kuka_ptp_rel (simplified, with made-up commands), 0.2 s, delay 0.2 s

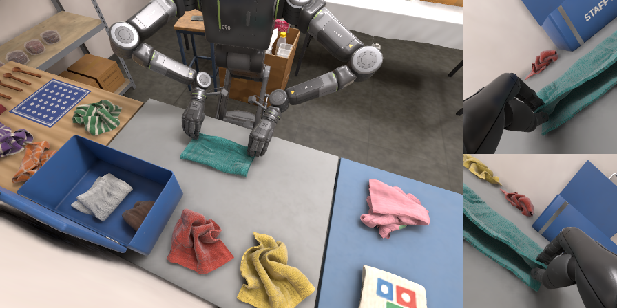R joints 87 26 -126 118 -3 -85 121, 475 -67 810, 49 4 -87, 87 6 49, 0, tips 14 36 125, 17 52 126, 4 51 126, -13 47 122, -28 49 109. L joints 71 56 -105 118 -17 -49 100, 499 165 810, 47 -14 -87, -84 24 -49, 0, tips 14 -39 125, 19 -52 126, 5 -51 126, -13 -48 121, -27 -49 109. Torso joints 261. Base. Camera 969 207 1514, -53 -14 -84, -25 97 0

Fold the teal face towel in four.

R: GRIP(0.0)
L: PTP_REL {A1 0.03, A2 0.06, A3 -0.03, A4 0.09, A5 0.01, A6 -0.03, A7 -0.01}
